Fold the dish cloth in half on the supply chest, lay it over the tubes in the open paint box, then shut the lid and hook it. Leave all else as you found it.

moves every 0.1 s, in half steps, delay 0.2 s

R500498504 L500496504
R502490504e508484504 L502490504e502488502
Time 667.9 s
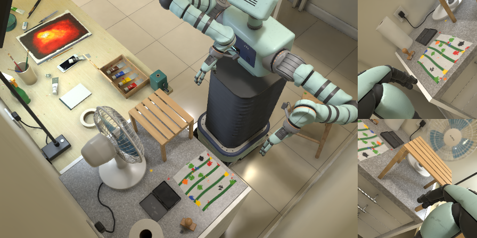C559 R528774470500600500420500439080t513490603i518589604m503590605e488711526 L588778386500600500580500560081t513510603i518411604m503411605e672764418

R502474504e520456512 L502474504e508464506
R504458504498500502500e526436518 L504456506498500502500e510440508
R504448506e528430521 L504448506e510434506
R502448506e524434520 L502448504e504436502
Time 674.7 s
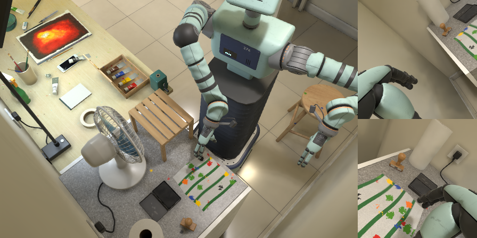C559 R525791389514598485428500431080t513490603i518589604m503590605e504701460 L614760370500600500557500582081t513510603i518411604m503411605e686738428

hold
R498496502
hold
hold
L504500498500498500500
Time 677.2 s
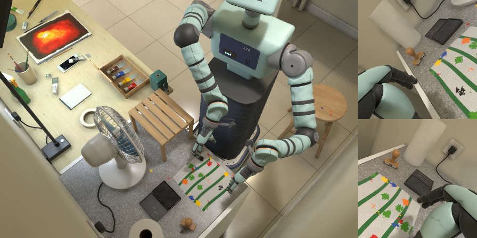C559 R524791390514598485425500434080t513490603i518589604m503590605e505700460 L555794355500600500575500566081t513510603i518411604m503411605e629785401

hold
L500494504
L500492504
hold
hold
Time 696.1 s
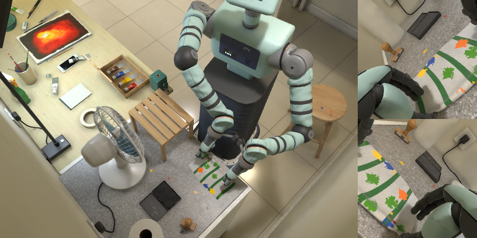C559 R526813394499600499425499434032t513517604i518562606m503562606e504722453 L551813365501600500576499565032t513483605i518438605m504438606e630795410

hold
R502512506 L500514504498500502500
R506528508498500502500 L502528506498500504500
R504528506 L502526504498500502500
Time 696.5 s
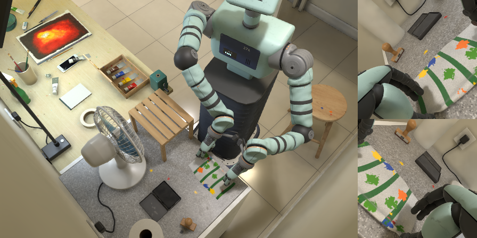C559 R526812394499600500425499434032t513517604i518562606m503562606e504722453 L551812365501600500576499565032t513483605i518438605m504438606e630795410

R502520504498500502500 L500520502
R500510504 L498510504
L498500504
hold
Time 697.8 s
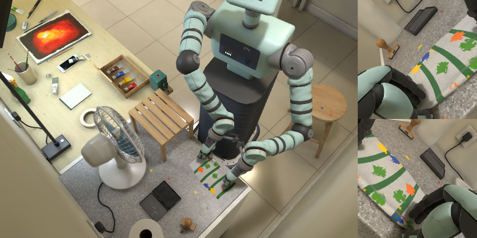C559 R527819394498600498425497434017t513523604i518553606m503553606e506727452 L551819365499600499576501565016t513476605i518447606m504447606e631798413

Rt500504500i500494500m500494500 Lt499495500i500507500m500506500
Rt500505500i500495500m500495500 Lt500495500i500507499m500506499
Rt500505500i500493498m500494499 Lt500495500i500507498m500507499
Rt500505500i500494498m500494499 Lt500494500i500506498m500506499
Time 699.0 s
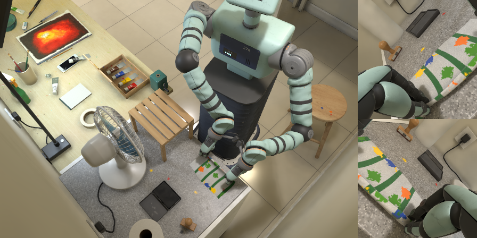C559 R526816394498600498425497434000t513532605i518542605m504540606e505725452 L550816364499600499576501565000t512468606i517459605m503461606e630797412

R494484498 L494484498
hold
hold
hold
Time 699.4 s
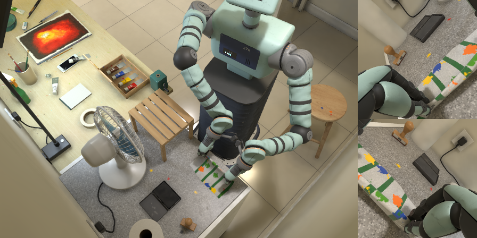C559 R524812392498600498425497434000t513532605i519541605m504540606e504723453 L548811363499600499576501565000t512468606i518459605m504461606e628795409

R492480498 L492480496
R484462492 L484462490
R478448486 L480446486
R476434482e488466510 L476434484e465472469
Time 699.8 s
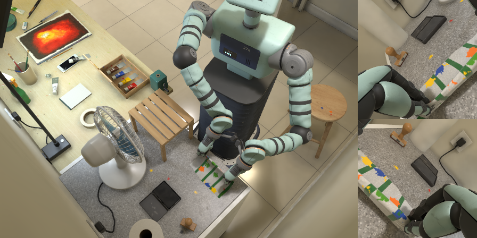C559 R523809391498600498425497434000t513532605i519541605m504539606e503722453 L547809362499600499576501565000t512468606i518459605m504461606e627794408

R476422482e486460514 L476422484e474484482
R478414484500498498500e482460516 L482414488500498500500e465456463
R482410488500494498500 L488408494500494498500
R484410492500492500500 L494408498500492500500
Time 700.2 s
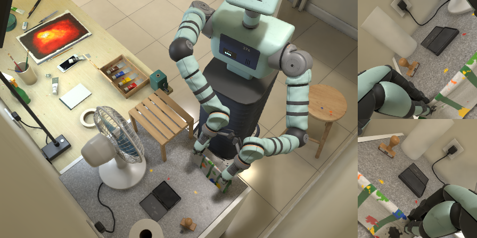C559 R518794387498600498425498434000t513532605i519541605m504539606e500714456 L542794358499600499576502565000t512468606i518459605m504461606e620788402

R486408494500492500500 L496408500500492500500
R488408494500492500500 L496406500500492500500
R488408494500492500500 L496408500500492500500
R488408496500492500500 L496410504500492500500e474438476
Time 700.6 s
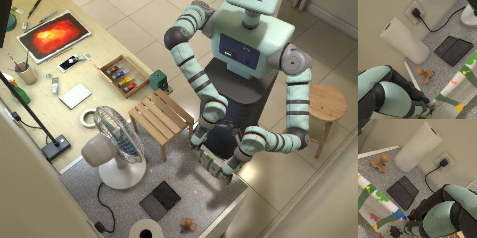C559 R515774384499600499429498430000t513532605i519541605m504539606e496704461 L541774357499600499572501570000t512468606i518459605m504461606e615776393

R478414506502490500500 L488414516500490500500e470438479
R466424519500490500500 L475422532500490500500e468434481
R451448541500492500500 L461446551500490500500e466448489
R441472559500492500500 L449470569500490500500e462462495
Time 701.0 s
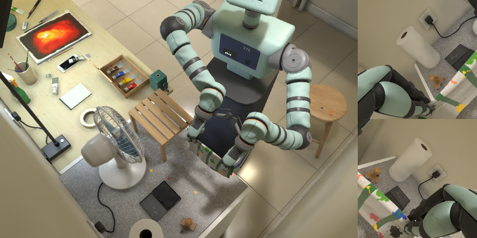C559 R511755384499600499434499425000t513532605i519541605m504539606e492697466 L539756358499600500567501575000t512468606i518459605m504461606e610762388

R437486565500490500500 L445484575502492500500e458468499
R439492565502492498500 L447490575502492500500e458468501
R445494559502494498500 L451492569500494500500e456472505
R453494553502494500500 L459492559500494500500
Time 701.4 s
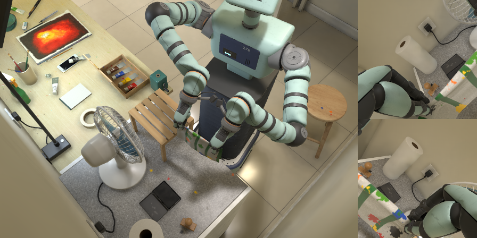C559 R498750396499600499439498420000t513532605i519541605m504539606e479692478 L528750372500600500561500579000t512468606i518459605m504461606e603751386

R463494541502494500500 L467492547
R473496532m501489494 L477494536502496500500
R486496518 L490496520
hold
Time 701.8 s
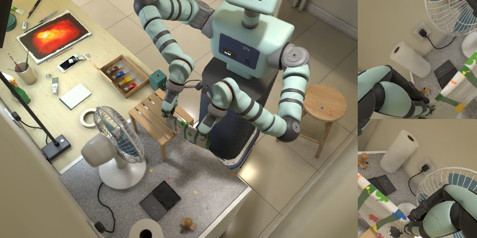C559 R488749406500600499443499418000t513532605i519541605m504539606e468691491 L519749384500600500558500582000t512468606i518459605m504461606e595744387

hold
hold
hold
hold
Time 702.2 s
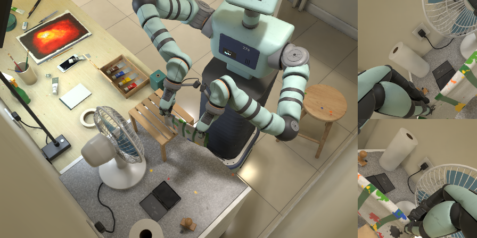C559 R487749407500600500443500418000t513532605i519541605m503539606e466692493 L518749385500600501557499582000t512468606i518459605m504461606e593742387

hold
hold
hold
hold
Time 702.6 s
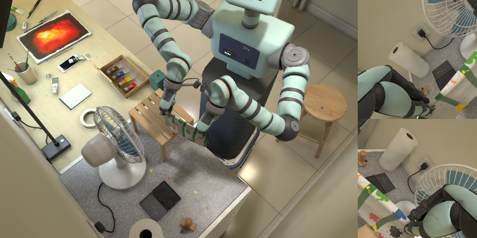C559 R487749407500600500443500418000t513532605i519541605m503539606e467691493 L518749385500600501557499582000t512468606i518459605m504461606e593743387

hold
B499496499
B496489497
B493481495
B490474494
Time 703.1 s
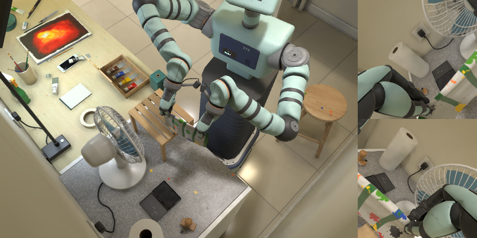C559 R486749408500600500443500418000t513532605i519541605m503539606e466691493 L517749386500600501557499582000t512468606i518459605m504461606e593743387

B487467492
B485460490
B483454488
B481449487
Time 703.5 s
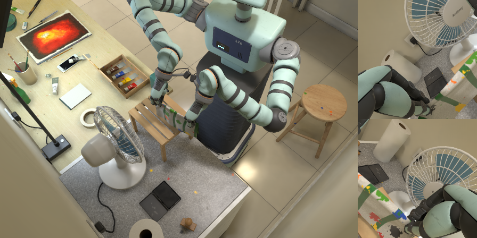C559 R474749424500600500441500420000t513532605i519541605m503539606e456691511 L505749401500600501559499580000t512468606i518459605m504461606e580742401

B479445486
L500496506 B478441485
B477439485
B476437484
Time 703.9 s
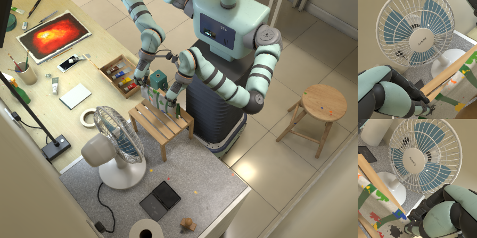C559 R459749446500600500438500422000t513532605i519541605m503539606e446691530 L489749422500600501562499578000t512468606i518459605m504461606e566742416

B475436483
B475436484
B476436484
B477438484
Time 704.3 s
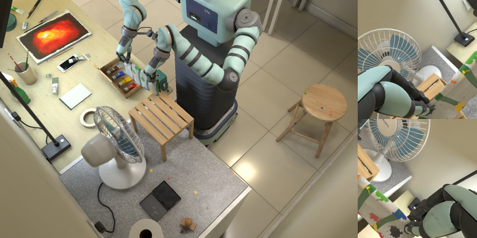C559 R439749478500600500434500425000t513532605i519541605m503539606e431691561 L468749452500600501566499575000t512468606i518459605m504461606e545742442

B478442485
B479445486
B481449488
B483455489
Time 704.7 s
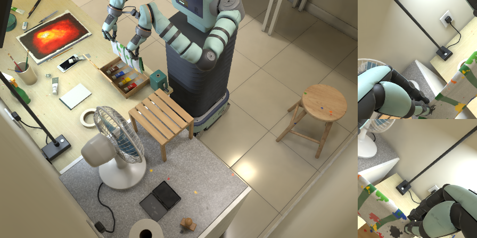C559 R421749508500600500430500428000t513532605i519541605m503539606e417692592 L449749482501600500570499572000t512468606i518459605m504461606e526743468

B485461490
B488468492
B490474494
B493482495
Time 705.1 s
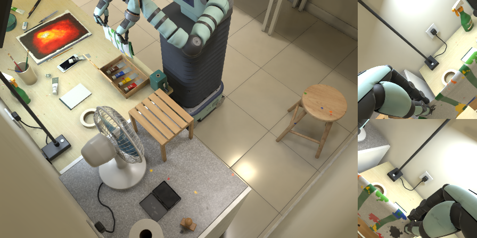C559 R410749531500600499428500431000t513532605i519541605m503539606e408692616 L437749504501600500572499569000t512468606i518459605m504461606e512743488

B496490497
hold
hold
hold
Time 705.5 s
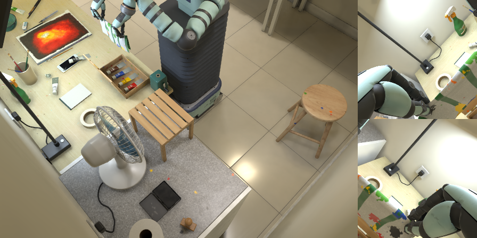C559 R407749539500600500427500431000t513532605i519541605m503539606e405692626 L432749511501600500573499568000t512468606i518459605m504461606e507743496

hold
hold
hold
hold
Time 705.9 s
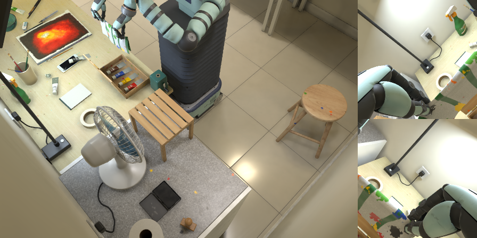C559 R407749538500600500427500431000t513532605i519541605m503539606e405692626 L433749510500600501573499569000t512468606i518459605m504461606e507743496

hold
hold
hold
hold
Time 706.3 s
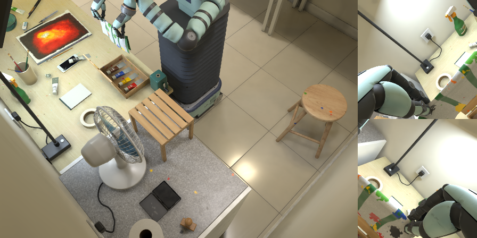C559 R407749538500600500427500431000t513532605i519541605m503539606e405691626 L433749511501600501573499568000t512468606i518459605m504461606e507742496

R496522504 L496522504
R490548504 L490548502
R484564502 L484564500
R482572500 L482572500e492572520
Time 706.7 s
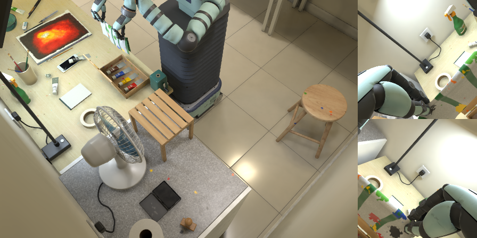C559 R406753538500600500427500431000t513532605i519541605m503539606e404692626 L432753511500600501573499568000t512468606i518459605m504461606e507744497

R482582500500502500500 L480582502
R480588502 L480588502
R480588504 L480588502498502500500
R480588504 L480588502
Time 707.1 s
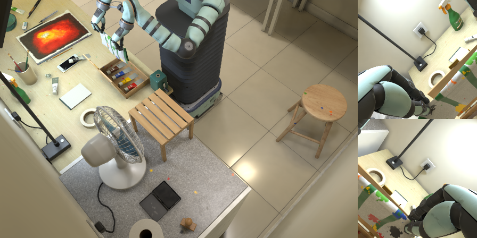C559 R402771538500600500427500432000t513532605i519541605m503539606e400701623 L427771510501600501573499568000t512468606i518459605m504461606e506759500

R480590502 L480590502500502502500
R480592500 L480590500
R484592500498502500500e492560480 L484592498
R490592498e496560478 L490592498
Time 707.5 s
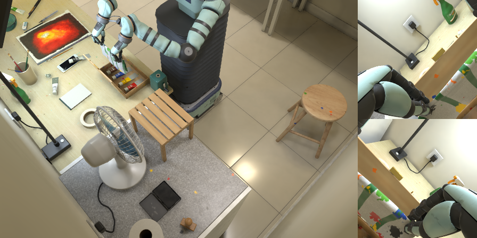C559 R397791538500600500427500432000t513532605i519541605m503539606e396713620 L422791510501600501574499567000t512468606i518459605m504461606e507771505

R494590496e498568478 L496592498
R500590500e500572480 L500590500
R514584512e502562486 L514582512
R530576527 L530576527
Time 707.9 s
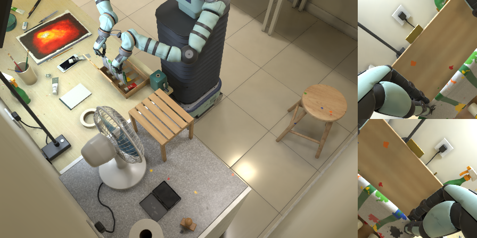C559 R394813537500600500426500433000t513532605i519541605m503539606e395727615 L420813509501600500574499567000t512468606i518459605m504461606e509779509

R543562539 L543564539
R549552545 L549552543
R543548541 L543546539
R533548531e504538498 L533548531
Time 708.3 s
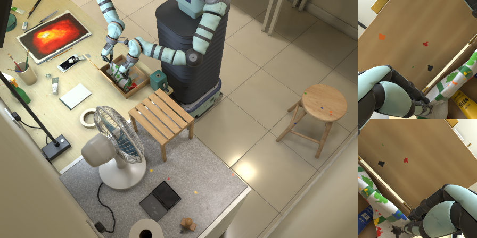C559 R401829543500600500426500433000t513532605i519541605m503539606e395739614 L427829516500600500574500567000t512468606i518459605m504461606e516788512

R524544522 L524544520
R518538514 L518536514
R512526510 L512526510
R508518508 L510518508
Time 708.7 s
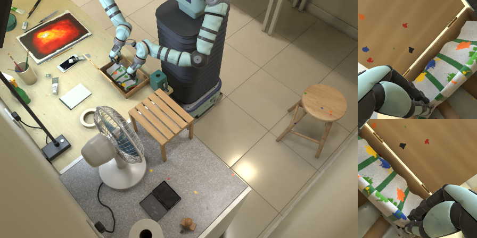C559 R408840549500600500426500433000t513532605i519541605m503539606e395748615 L433840521500600500574500567000t512468606i518459605m504461606e522794515

R506508506 L506508506498500500500
hold
hold
hold
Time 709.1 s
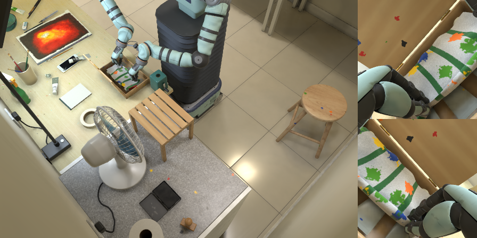C559 R409844551500600500426500433000t513532605i519541605m503539606e396752615 L435844523500600500574500567000t512468606i518459605m504461606e524796517

hold
hold
R502496498 L500498498
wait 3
Rt503526487i497484492m501492494 L502494502t504471487i498516492m500508495
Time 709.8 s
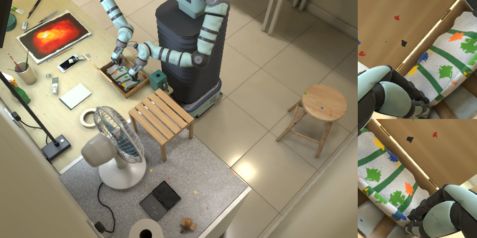C559 R409844550500600500426500433000t513532605i519541605m503539606e396752615 L434844522500600500574500567000t512468606i518459605m504461606e524796517

R502496502t502512495i499497498m500503498 Lt502486494i499504497m499497498
R502494502t500495499i500512501m500515501 Lt501505498i500488501m499487500
Rt500488499i500516500m500517500 L502494500t500512499i500484501m499484500
R500494500t500485500i499517500m500517500 Lt501514499i500483500m500485500
Rt500490500i499510499m500508499 Lt500511500i500490499m500490500
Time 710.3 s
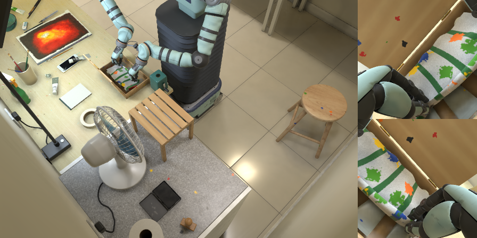C559 R409843550500600500426500433000t512533604i518544605m503543605e396752615 L435843523500600500574500567000t512467605i518456605m504458605e524796517

R502496502i499503500 L502496502t500504500i500497499m500495500
Lm500498500
hold
Rt500501500 Li500501500
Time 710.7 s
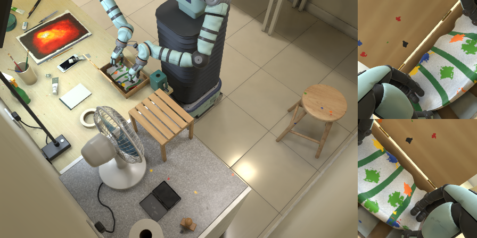C559 R409843550500600500426500433025t513521604i517559605m503558605e396752615 L435843522500600500574500567025t513480604i518441605m503442605e524796517

R502494502t500499500i500502500m500501500 L502496502t500501500i500499500m500498500
R510484508 L508492506
R516470514500498500500 L512486510500498500500e506498496
R512446512e492458504 L512476510t500501500
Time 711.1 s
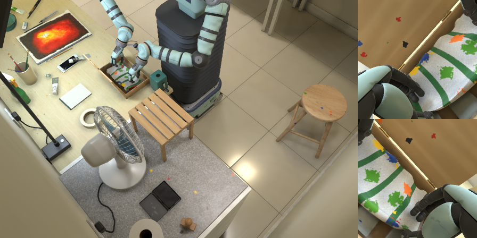C559 R409842551500600500426500433026t513520604i517559605m503559605e396751615 L435843523500600500574500567026t513480604i518442605m503441605e524796517

R506424504e492442502 L508466508
R498412488500500502500e494436502 L506458506
R491406468e500434496 L506452504
R483408452500500502500e508438486 L510446498
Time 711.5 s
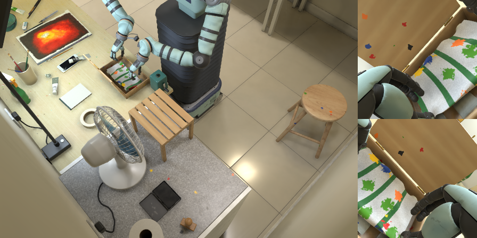C559 R411829552500600499427499432027t513519604i517560605m503559605e394743617 L437837525500600500573500568028t513481604i518441605m503440605e525796516

R479414442498500502500e512446482 L518442492
R477416438496500504500 L528446483
R475416436 L538454475
R475418438498500502500 L545464471
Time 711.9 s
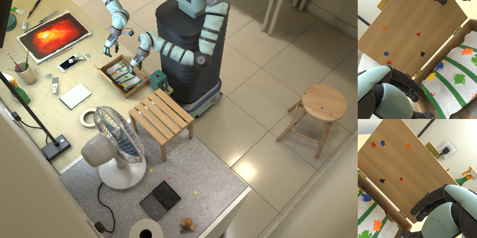C559 R407810541498600498427498432027t513519604i517560605m503559605e395729615 L440826523500600500573500568028t513481604i518441605m503440605e526794514

R475418436496500504500 L547468469
R471424431 L545470469
R469440429496500504500 L543474473
R463480427 L536476477
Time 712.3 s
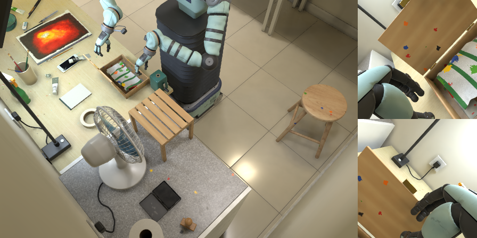C559 R401792526496600496427495432027t513519604i517560605m503559605e399721610 L449818516500600500573500568028t513481604i518441605m503440605e534792509

R461522433496500504500 L530480479
R473546455e525550458 L524482482e524482482
R488556480 L520484486e520484484
R500548498 L518486492
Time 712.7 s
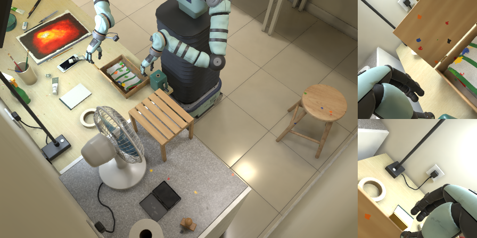C559 R393791510495600495427492432027t513519604i517560605m503559605e404725601 L457814511500600500573500568028t513481604i518441605m503440605e543789506

R504532508 L514490494
R504516508
L502496502
hold
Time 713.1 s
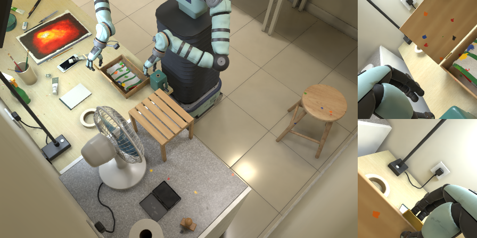C559 R393801509494600494427492432027t513519604i517560605m503559605e406732598 L460812508500600500573500568028t513481604i518441605m503440605e547786503

hold
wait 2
R500496506 L500496504
hold
hold
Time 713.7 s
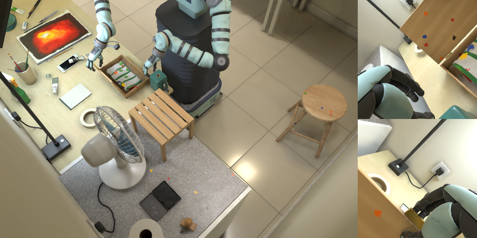C559 R393801509494600494427491432027t513519604i517560605m503559605e406732597 L460812508500600500573500568028t513481604i518441605m503440605e547786503

hold
R516494516496500504500
R529490531492500508500
R539488541490500512500
R549490547488500516500
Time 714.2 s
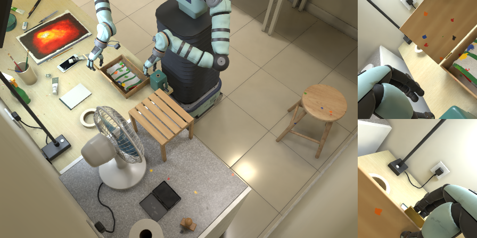C559 R394801510493599493427490432027t513519604i517560605m503559605e405731599 L460812508500600500573500568028t513481604i518441605m503440605e547786503

R557496555484500518500e492488512
R561504559482500520500
R563516559482500520500
R561528559482500520500
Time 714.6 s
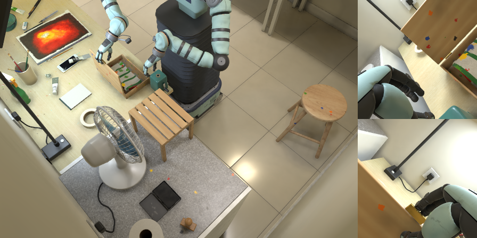C559 R404799520481597482429474434028t513519604i517560605m503560605e402727603 L460812509500600500573500568028t513481604i518441605m503440605e547786503

R559538557484500520500e498582500
R557546553484500520500e496622514
R553554549484500518500e503648528
R547560545484502518500e515656538
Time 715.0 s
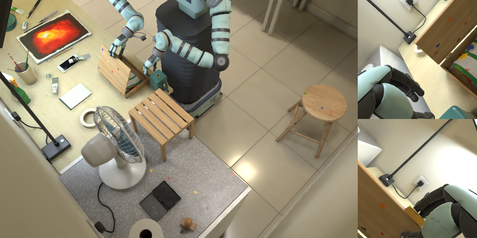C559 R417805532467589469435455439028t513519604i517560605m503559605e401737604 L460812508500600500573500568028t513481604i518441605m503440605e547786503

R541566541486502516500e527644545
R537572537488500514500e537626547
R529570531490500512500e539600543
R522566522494500508500e535574535
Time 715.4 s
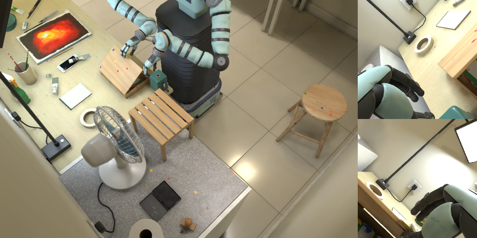C559 R427817541456580459441440446028t513519604i517560605m503559605e404769612 L460812509500600500573500568028t513481604i518441605m503440605e547786503

R516556516496500504500e530554525
R510544510498500502500e524538518
R504532506t500500501e518524514
R502522504e512514510
